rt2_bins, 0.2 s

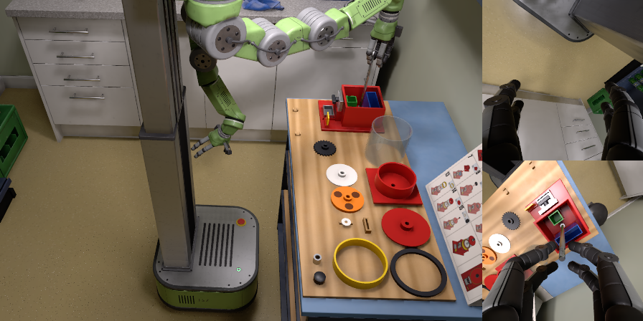R 590 162 1121, 0 0 -100, 55 83 0, 17, tips 19 -17 147, 18 17 147, -18 16 147, -18 -16 147. L -2 258 590, -44 24 -87, -80 -55 25, 126, tips 18 74 147, 18 -74 147, -18 -74 147, -18 74 147. Base. Camera 177 -1184 1939, -2 71 -70, 100 4 1

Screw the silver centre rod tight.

0 130 133 127 128 129 214 219 128 128 128 128 128 128 128 128 128 128 128 128 128 128 128 128 128 128 0 128 128 128 128 128 128 128 128 128 128 128 128 128 128 128
